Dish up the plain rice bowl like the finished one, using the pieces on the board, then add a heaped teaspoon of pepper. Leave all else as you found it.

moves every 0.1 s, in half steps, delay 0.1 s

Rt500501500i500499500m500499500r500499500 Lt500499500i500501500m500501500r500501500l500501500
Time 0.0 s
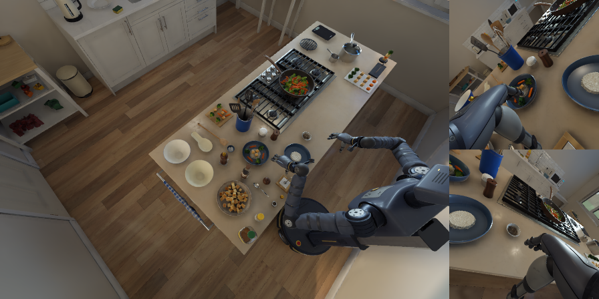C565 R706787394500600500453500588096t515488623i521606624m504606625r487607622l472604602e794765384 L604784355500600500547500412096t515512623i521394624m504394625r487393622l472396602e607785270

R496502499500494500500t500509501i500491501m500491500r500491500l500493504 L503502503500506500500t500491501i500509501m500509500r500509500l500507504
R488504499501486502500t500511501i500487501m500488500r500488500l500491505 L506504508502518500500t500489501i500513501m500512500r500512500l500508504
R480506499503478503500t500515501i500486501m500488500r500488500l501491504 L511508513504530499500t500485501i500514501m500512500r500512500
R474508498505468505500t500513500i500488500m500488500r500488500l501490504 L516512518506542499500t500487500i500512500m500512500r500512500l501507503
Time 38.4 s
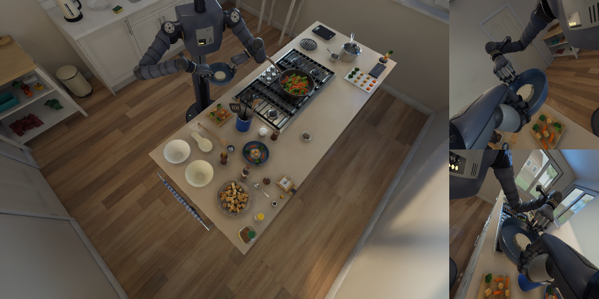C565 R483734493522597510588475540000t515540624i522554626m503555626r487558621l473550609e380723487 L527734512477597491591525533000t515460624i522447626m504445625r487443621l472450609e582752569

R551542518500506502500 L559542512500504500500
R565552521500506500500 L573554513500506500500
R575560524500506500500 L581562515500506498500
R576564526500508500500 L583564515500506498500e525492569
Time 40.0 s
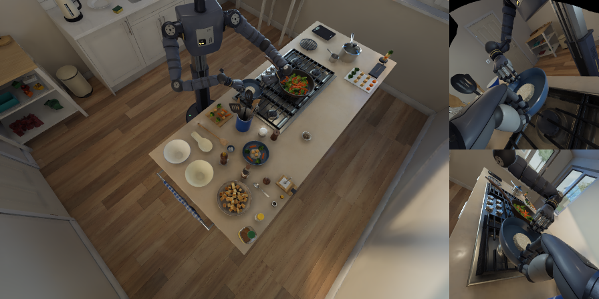C565 R546787513523597506594476522000t515540624i522555626m503555626r487559621l473550609e435755494 L593787523475597496596525516000t515459624i522446626m504445626r487442621l472450609e593746592

R540560513 L543560508
R519556506498502500500 L521554505
R503550503t502521491r501496498 L506546501
R496536501 L500532500
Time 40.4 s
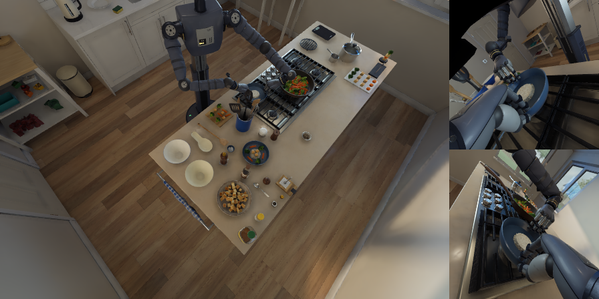C565 R554800516523597505595476520000t515540624i522555626m503555626r487559621l473550609e440759500 L601801524475597497596525514000t515459624i522446626m504445626r487442621l472450609e591748586

R496524501 L500522500
R498512500
R498504500 L502500500
Lt502478490i497515493m501506497
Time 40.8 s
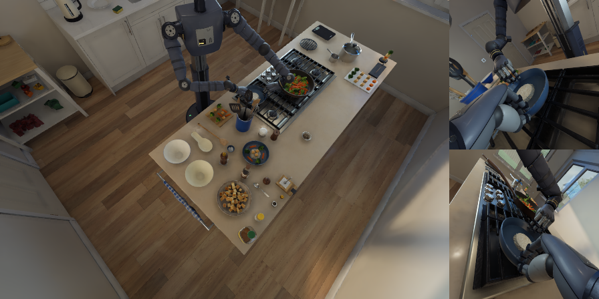C565 R554805516524597505595476520000t515540624i522555626m503555626r487558621l473550609e440759501 L601805524476597497596525513000t515459624i522446626m504445626r487442621l472450609e591748585

hold
R500498500500500500500 L500498500500500500500
hold
Rr500498499
hold
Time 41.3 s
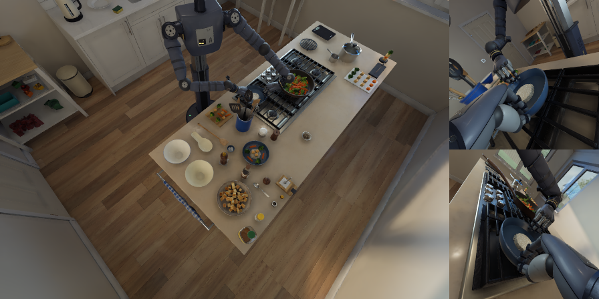C565 R554805516524597505595476521000t515540624i522554626m503555626r487558621l473550609e441760501 L601805524476597496596525513000t514459624i519446626m504445625r487443621l472450609e591748585

R498500500t502518493i498487495m501495498 L498498500t502481492i501514495m500505498r501503499
R496500501t501508497i499495498m500498499r500499500 Lt501492497i501506498m500502499r500501500
Rt500499500i500501500m500501500r500501500 Lt500501500i500499500m500499500r500499500
R496500499t500498500i501502500m500502500r500502500l500502500 Lt500502500i499498500m500498500r500498500l500498500
Rt500497500i501503500m500503500r500503500l500504500 Lt500502500i499497500m500497500r500497500l500496500
Rt500496500i500503500m500504500r500504500l500505500 L500500500t500503500i499496500m500496500r500496500l500495500
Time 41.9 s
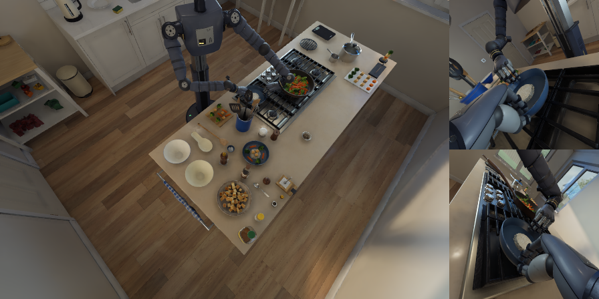C565 R553805516524597505595476520004t515538624i522557626m503557626r487560621l473551609e440760501 L601805524476597496596525513003t514462624i519444626m504443626r487441621l472450609e591748585

Rt500494500i500507499m500506499r500507500l500511500 Lt501506500i500493499m500495500r500495500l499488500
Ri499505499r500504500l500509500 Li501495499r500498500l500491500
Ri499503499m500502500r500500501 Lt501504500i502497500
R500500502t500498500r500497501l500505500 Ll501496500
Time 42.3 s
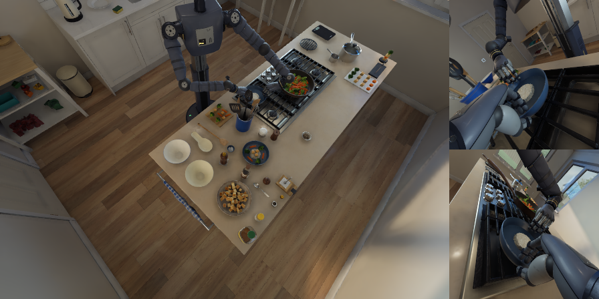C565 R553805515524597505595476520015t515533624i521563625m503563625r487566621l473561609e440760501 L601805524476597497596525513014t515467624i519438625m504438625r487437622l472439609e591748585

Ri500499500
R500494500m501500500 L500494500
R500484500 L500484500l500499500
R500470500 L500470502
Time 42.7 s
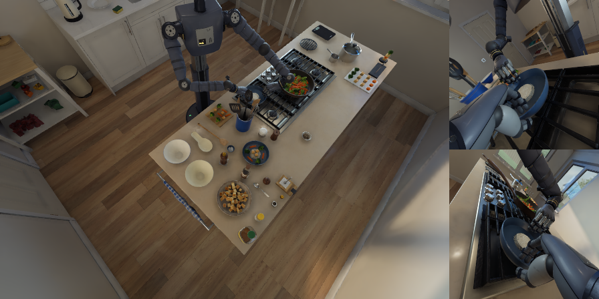C565 R553804516524597505595476520016t515531624i521562625m504562625r487563622l473565609e440759500 L601804524476597497596525513015t515468624i520438626m504438626r487437622l473436609e591748585

R500456500 L500456502
R500448500 L500448500
R500448500 L500448500e515482516
R498466500 L498464500e512484511
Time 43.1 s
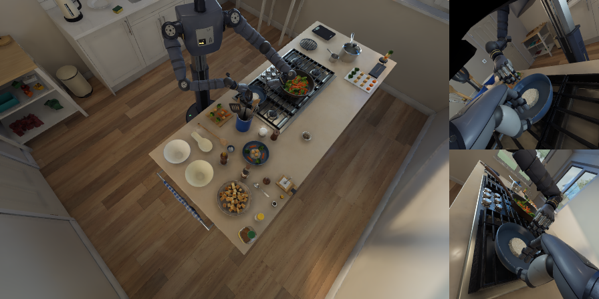C565 R553794516524597505595476520016t515531624i521562625m504563625r487563622l473565609e440757498 L601794524476597496596524513016t515468624i520438626m504438626r487437622l473435609e594745589

R498486500
L500498500500500500500
hold
hold
R500500500 Lt500504501i500496501m500502498
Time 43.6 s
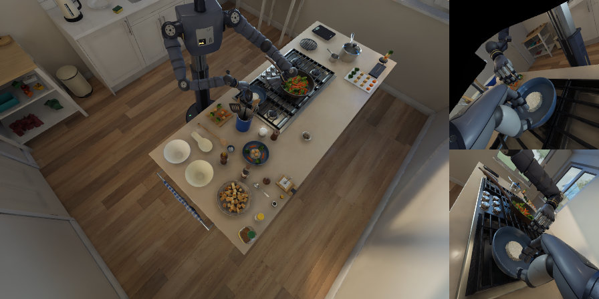C565 R553791516524597505595476520016t515531624i521562625m504563625r487563622l473565609e440756497 L601791524476597497596524513016t515468624i520438626m504438625r487437622l473435609e594744589

Lt499515503i499483503m501512489r501507497l501503499
Lt500530502i497468501m501520470r502520479l505517490
Lt500534499i495464497m501514460r503525457l508527471
Lt501529496i496474495m501504465r502515455l506522460
L498500500m501499480r501501469l501507463
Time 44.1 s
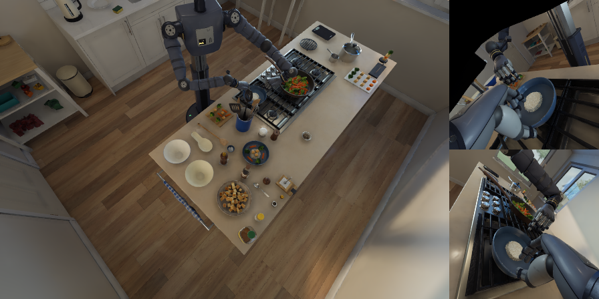C565 R553791516524597505595476520016t515531624i521562625m504563625r487563622l473565609e440756497 L601791524476597497596524513062t515504625i516398625m505456583r490463581l480462581e594744589

Lm501501491r500498489l499499479
Lm500501496r500500497l500499494
L500500500r500500497l500500497
Lt500501500
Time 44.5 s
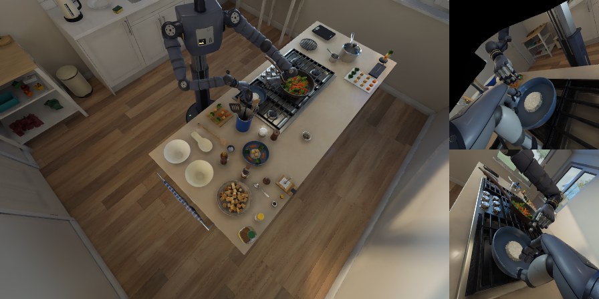C565 R553791516524597505595476520016t515531624i521562625m504563625r487563622l473565609e440756497 L601791524476597497596524513071t515512623i515395624m506456574r490461567l479462560e594744589

Ll500500499
Ll500499500
hold
R498500500 L498500500t500497501i500502501
R481500494500502502500 L485500492500492498500t500489501i500511501
R456500486501506502500 L465500484502480499500t500489501i500512501
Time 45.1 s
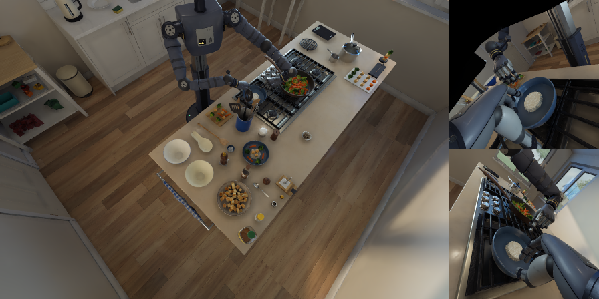C565 R552791515523597504595477520016t515531624i521562625m504563625r487563622l473565609e439756497 L600792523477597496596524516066t515509624i516399625m506456574r490460566l479461560e594745590

R423498478501508504500 L440498474503466497500t500488500i500513500
R396498470499508504500 L417498466503454495500t500488500i500512500
R383498465499510506500 L408498462504448493500t500487500i500513500
R379500464501510506500 L405498459504446493500t500486500i500512500
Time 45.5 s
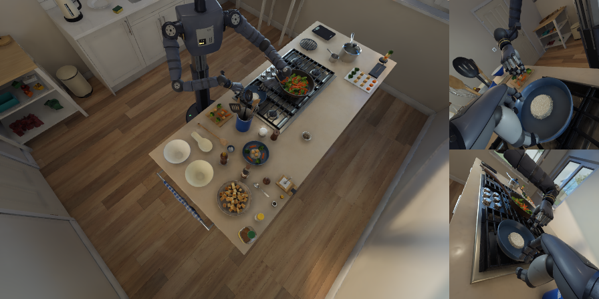C565 R535791510521598503597479514016t515531624i521562625m504563625r487563622l473565609e419756494 L587792517481598493589520541044t515495624i516415625m506456574r490460566l479461560e591750601

R381500464501510506500 L405500457503444495500t500497500i500502500
R381502464500510508500 L407502458503444495500t500490499i500509499m500500498r500499498l500500498
R381500462500510508500 L407504458501444494500t500498500i500502500m501500500r500499500l500501500
R381500462501510506500 L403506457501446494500t500497500m500500501
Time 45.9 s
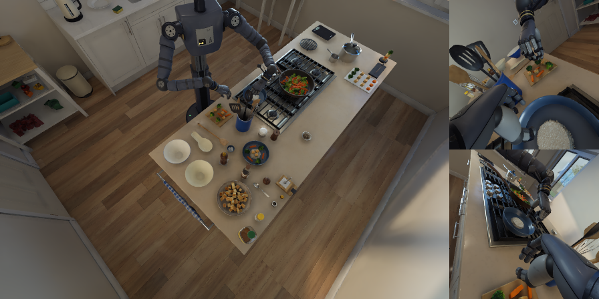C565 R508791502516599501598484507016t515531624i521562625m504563625r487563622l473565609e394751495 L567792508490599491566514574028t515484624i516425625m506456573r490460565l478461559e586755607

R381502462499512506500e391444518 L401510457503446497500t500495500i500506500m500500501r499500500l501500500
R379504464498510508500 L406512455504446499500t500499500i500499500r500501500l501500500
R381504464500510508500 L408516454506444499500
R381504462503510507500 L408518454506444499500
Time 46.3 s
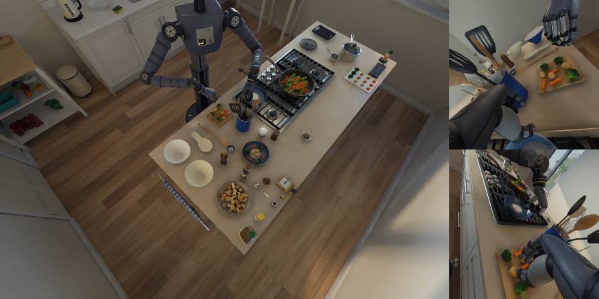C565 R481792493512599499599488499016t515531624i521562625m504563625r487563622l473565609e371737501 L546794498496600491531510594024t515480624i516427625m506456574r490460566l479461559e573768599

R381504462503510507500 L408520456506444499500
R381504462501512506500 L410522456509444498500
R381506462501512506500 L411524457509446498500
R381508462501510506500 L413522457507448497500e412512430
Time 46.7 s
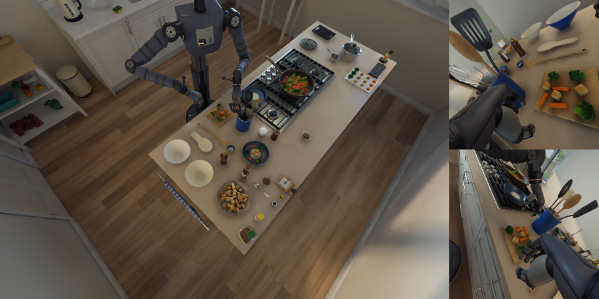C565 R455793485507600499599493490016t515531624i521562625m504563625r487563622l473565609e354720510 L526799489498600496490504599026t515482624i516424625m506456574r490460566l479461559e546779585

R383508463501510506500 L428520465507454497500e448496432
R389506464501510506500 L449518474504464499500e466492445
R402504469501508506500 L469522485502478500500e488494464
R418502475501506506500 L483528492e502496484
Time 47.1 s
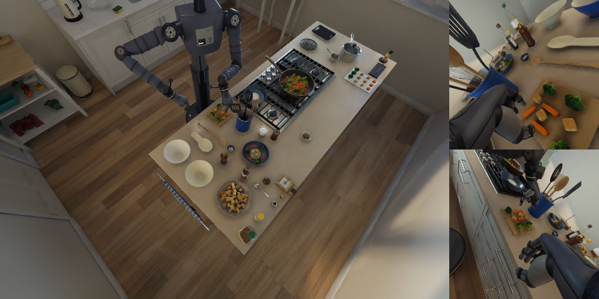C565 R430794477503600499598497482016t515531624i521562625m504563625r487563622l473565609e347707518 L511803482500600500460500592026t515482624i516424625m506456574r490460566l479461559e538778573

R438502484501506504500 L495522497
R458502488501504502500 L500510500500500500500
R477502493
hold
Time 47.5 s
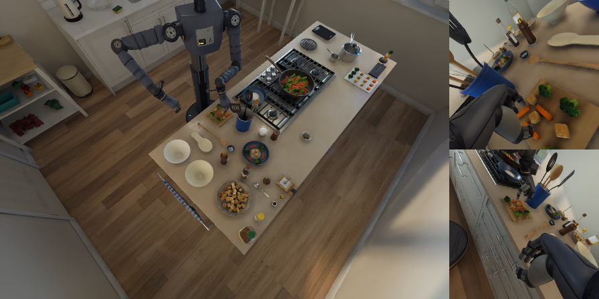C565 R417795473500600500598500479016t515531624i521562625m504563625r487563622l473565609e346702521 L510807481500600500458500591026t515482624i516424625m506456574r490460566l479461559e539778572

hold
R500500500
hold
Lt500498500i500502500
L500512500500498500500t500496500i500504500
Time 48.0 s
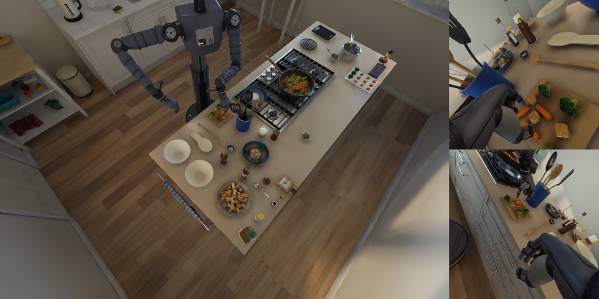C565 R417795473500600500598500479016t515531624i521562625m504563625r487563622l473565609e346702521 L510807481500600500458500591026t515481624i516424625m506456574r490460566l479461559e539778572

L500528500t500496500i500504500
L500534500500498500500t500496500i500504500
L500532500t500496500i500504500
L500524500i500504500
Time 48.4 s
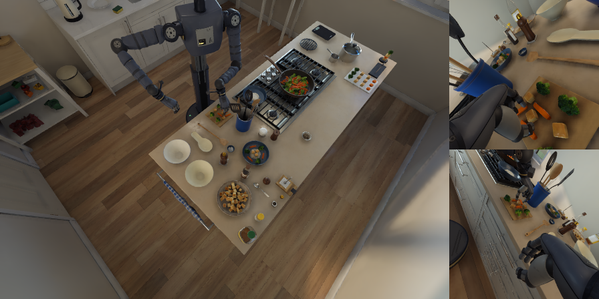C565 R417795473500600500598500479016t515531624i521562625m504563625r487563622l473565609e346702521 L510813481500600500457500590020t515477624i516429625m506456574r490460566l479461559e538779574

L500518500t499497500i499504500
L500510500t499496500i499504500
Lt500496500i500505500
Lt500496500i500505500
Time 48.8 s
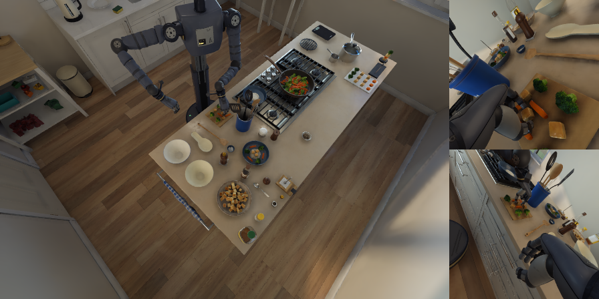C565 R417795473500600500598500479016t515531624i521562625m504563625r487563622l473565609e346702521 L510816481500600500457500590013t515473624i515433625m506456574r490460566l479461559e537779574

Lt500496500i500505500
Lt500496500i500505500
Lt500499499i500503499
Lt501498499i501504499m500500498r500499498l500499498
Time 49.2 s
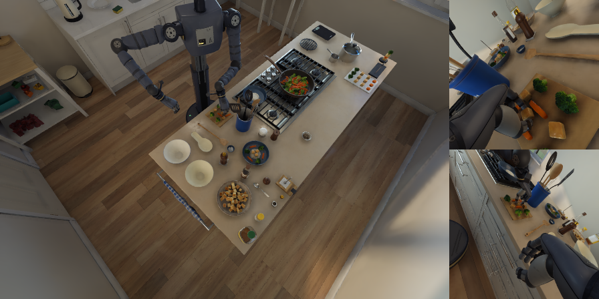C565 R417795473500600500598500479016t515531624i521562625m504563625r487563622l473565609e346702521 L510816481500600500457500590009t515470625i515437626m506456574r490460566l479461559e537779574

Lt501495499i501505499m500500497
Lm500500497r500500497l500500498
L502490500m500500497r500500498l500500498
L502478500
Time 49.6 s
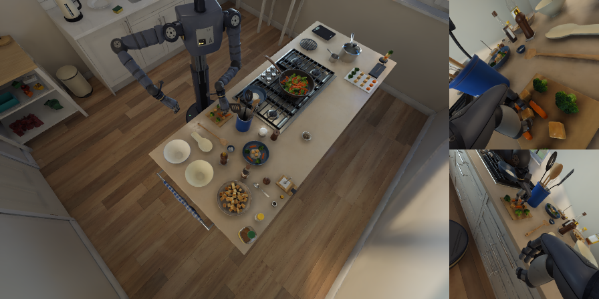C565 R417795473500600500598500479016t515531624i521562625m504563625r487563622l473565609e346702521 L510816481500600500457500590008t515470624i516438626m506456571r491460563l479461557e537779574

L500460500
L502444500
L522436513500502500500e526492496
L548436532500506500500e559490510
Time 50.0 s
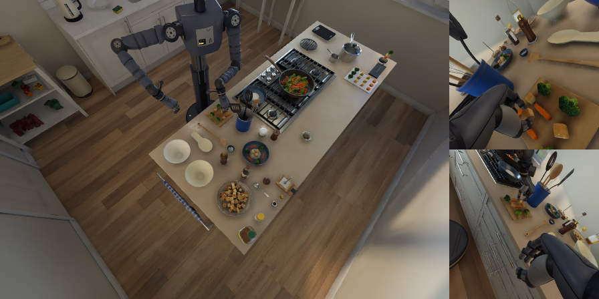C565 R417795473500600500598500479016t515531624i521562625m504563625r487563622l473565609e346702521 L512804482500600500458500591007t515469624i516438626m506456570r491460562l479461556e540778573

L578448551502510500500e584488536
L602462567502514500500e594486563
L612470573500514500500e599478585
L612474575500516500500
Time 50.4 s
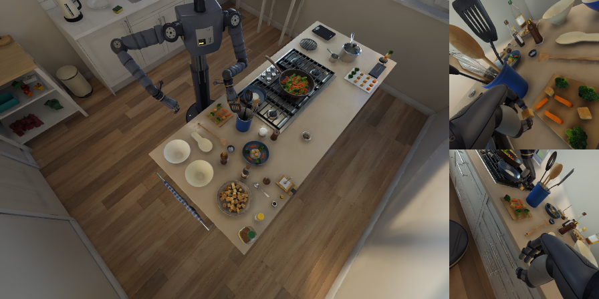C565 R417795473500600500598500479016t515531624i521562625m504563625r487563622l473565609e346702521 L529796493500600500465500594007t515469624i516439626m506456570r491460562l479461556e560774586

L610480575502516500500
L612488573502514500500
R500500500 L612494573500514500500
L610498573500516500500
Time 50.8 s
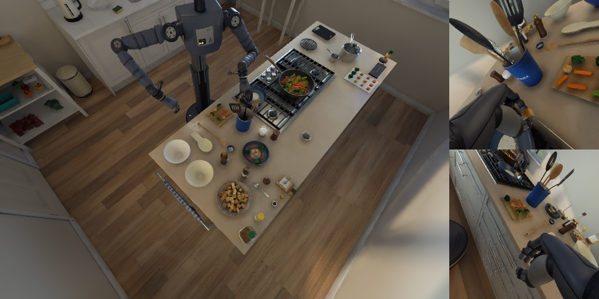C565 R417795473500600500598500479016t515531624i521562625m504563625r487563622l473565609e346702521 L554792510500600500476500597007t515469624i516439626m506456570r491460562l479461556e579761609

L600500566500514500500
L583502556500512500500
L555512535
L527524517500502500500
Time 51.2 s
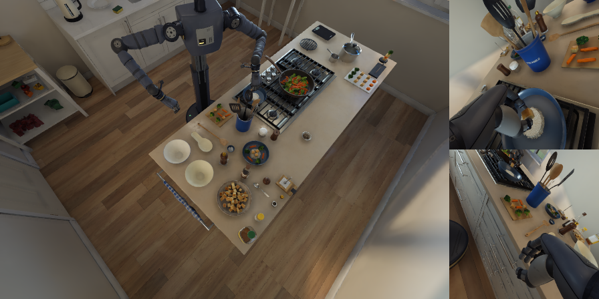C565 R417795473500600500598500479016t515531624i521562625m504563625r487563622l473565609e346702521 L575793524500600500486500599007t515469624i516439626m506456570r491460562l479461556e590743626

L511522507
hold
hold
hold
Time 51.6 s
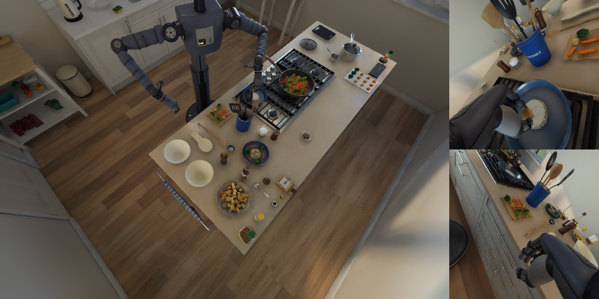C565 R417795473500600500598500479016t515531624i521562625m504563625r487563622l473565609e346702521 L576795524500600500486500599007t515469624i516439626m506456570r491460562l479461556e590742627

L500518500
L502534499
L502536499
L502530500502502500500
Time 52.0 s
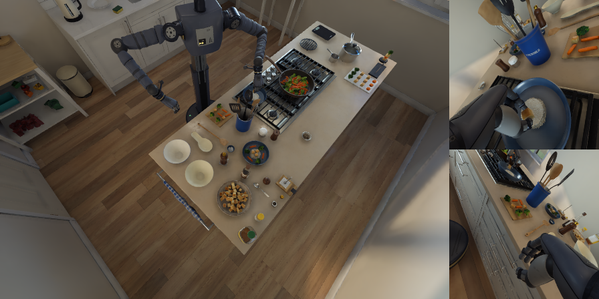C565 R417795473500600500598500479016t515531624i521562625m504563625r487563622l473565609e346702521 L576800524500600500486500599007t515469624i516439626m506456570r491460562l479461556e588745627

L501522502
L500514500
hold
hold
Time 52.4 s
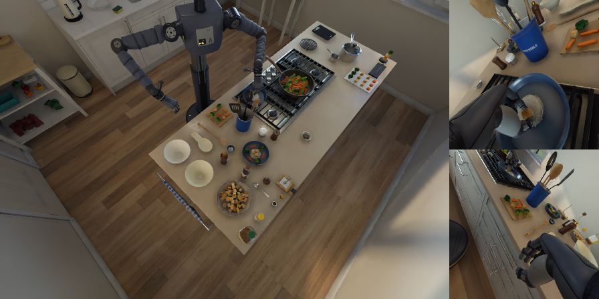C565 R417795473500600500598500479016t515531624i521562625m504563625r487563622l473565609e346702521 L576804524500600501487499599007t515469624i516439626m506456570r491460562l479461556e587746627

hold
L500496500t500498499i500502499
L502492500t500501500i500501500
L500478500t500502500i500498500
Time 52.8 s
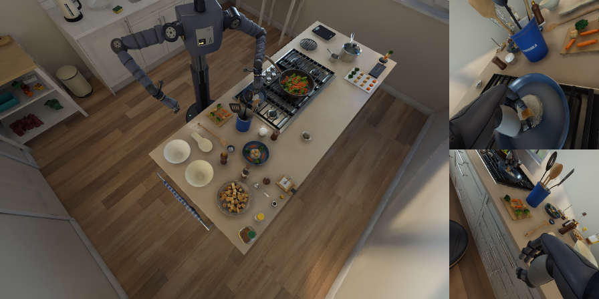C565 R417795473500600500598500479016t515531624i521562625m504563625r487563622l473565609e346702521 L576804524500600501487499599007t515470624i516438626m506456570r491460562l479461556e587746627

L500462500t500503500i500497500
L500444500t500504500i500496500
L497432497t500504500i499494500m500500501r500500501l500500501
L475442486500508498500t500502500m500500502r500500502l500500502
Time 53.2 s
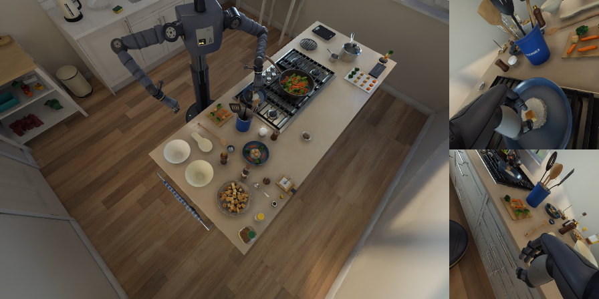C565 R417795473500600500598500479016t515531624i521562625m504563625r487563622l473565609e346702521 L576794524500600500487500599013t515473624i516435626m506456570r491460562l479461556e591741627

L450460470499518494500
L422486449500526492500m500500502r500500502l500500502
L400508436500534492500m500500502
L391518430498538489500m500500502r500500501
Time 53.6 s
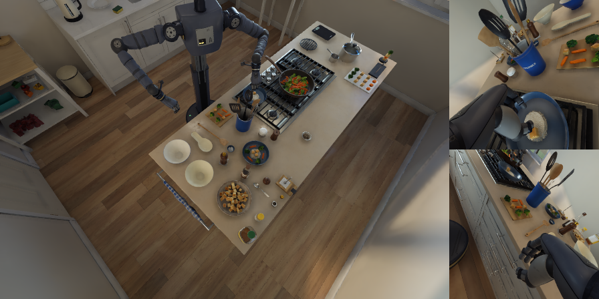C565 R417795473500600500598500479016t515531624i521562625m504563625r487563622l473565609e346702521 L560788514505600500506500600016t515475624i515431626m506456572r491460565l478461559e588751613

L389520431498538489500i500501500m500500502
L388522433498538491500
L392524434496538491500l501500501
L394528434494538490500
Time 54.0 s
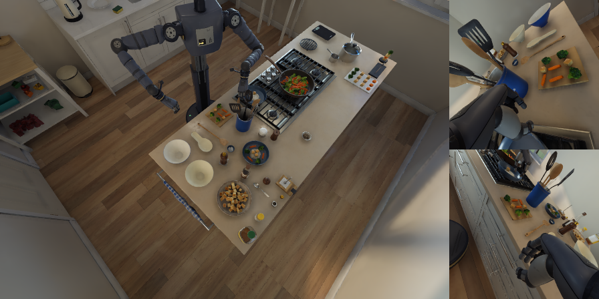C565 R417795473500600500598500479016t515531624i521562625m504563625r487563622l473565609e346702521 L539793501512599497531499595016t515475624i515432626m506456574r491460565l478461559e578763591

L394530436494536492500
L396532437496536493500
L399532440496534493500
L415528449493530494500
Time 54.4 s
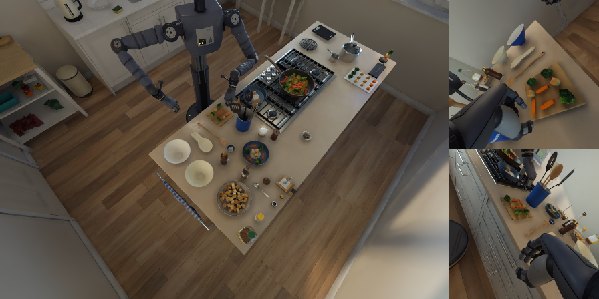C565 R417795473500600500598500479016t515531624i521562625m504563625r487563622l473565609e346702521 L517799486517598490556499583016t515475624i515432626m506456574r491460565l479461560e566767572

L433526462495526497500
L462530477497514497500
L484530490498504500500
L496520499
